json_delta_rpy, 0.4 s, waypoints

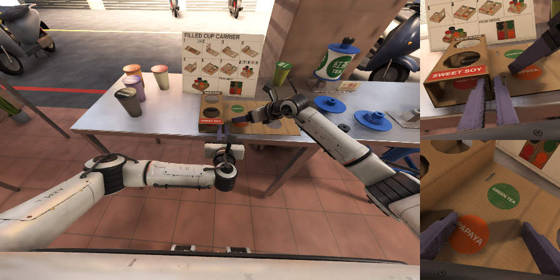R 667 -149 820, 61 38 -69, 52 -86 -1, 108. L 562 -42 838, 96 -3 -26, -3 -100 0, 14. Base. Camera 145 3 1264, 64 2 -77, 3 -100 0

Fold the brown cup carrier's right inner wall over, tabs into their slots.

{"right": {"position": {"x": -12.0, "y": 26.4, "z": 64.6}, "rotation": {"roll": 11.9, "pitch": 2.3, "yaw": 1.8}, "grip": 0.78}, "left": {"position": {"x": -15.7, "y": 4.7, "z": 52.7}, "rotation": {"roll": -0.3, "pitch": -4.1, "yaw": -3.5}, "grip": 0.45}}
